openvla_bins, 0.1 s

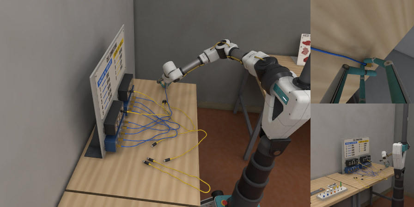R 78 -126 1878, -7 38 92, -5 -93 37, 31, tips 0 41 169, 10 6 199, -11 6 199. Base. Camera 1052, 3 -79 -61

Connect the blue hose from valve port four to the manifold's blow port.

128 128 128 128 128 128 22 128 128 128 128 128 128 129 128 127 128 128 128
